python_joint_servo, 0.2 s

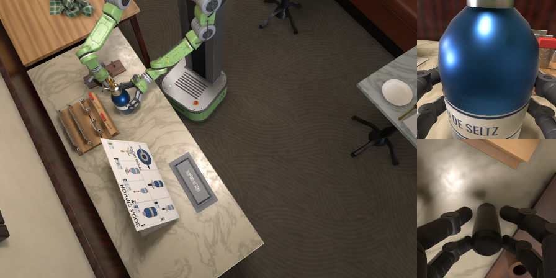R joints -8 14 46 19 152 94 -118, 576 -126 854, 0 0 -100, 14 -99 0, 28, tips 18 -22 147, 18 22 147, -18 22 146, -18 -22 146. L joints -24 1 -7 74 47 21 37, 595 34 887, 97 -17 -17, -17 -98 0, 82, tips 18 50 147, 18 -49 147, -18 -48 147, -18 50 147. Torso joints 829. Base. Camera 872 798 2180, -27 -20 -94, -60 80 0
right.servo_j([-0.144, 0.245, 0.808, 0.327, 2.647, 1.645, -2.060])
right.gripper.move(0.028)
right.move_thumb(0.018, -0.022, 0.147)
right.move_index(0.018, 0.022, 0.147)
right.move_middle(-0.018, 0.022, 0.146)
right.move_ring(-0.018, -0.022, 0.146)
left.servo_j([-0.422, 0.025, -0.123, 1.298, 0.817, 0.360, 0.643])
left.gripper.move(0.082)
left.move_thumb(0.018, 0.050, 0.147)
left.move_index(0.018, -0.049, 0.147)
left.move_middle(-0.018, -0.048, 0.147)
left.move_ring(-0.018, 0.050, 0.147)
torso.move(0.829)
base.move(0.000, 0.000, 0.000)

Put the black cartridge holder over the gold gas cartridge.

right.servo_j([-0.144, 0.243, 0.804, 0.331, 2.651, 1.635, -2.056])
right.move_thumb(0.018, -0.022, 0.146)
right.move_ring(-0.018, -0.022, 0.147)
left.servo_j([-0.421, 0.024, -0.123, 1.299, 0.817, 0.359, 0.645])
left.gripper.move(0.067)
left.move_thumb(0.018, 0.029, 0.146)
left.move_index(0.016, -0.014, 0.142)
left.move_middle(-0.020, -0.014, 0.141)
left.move_ring(-0.020, 0.010, 0.141)
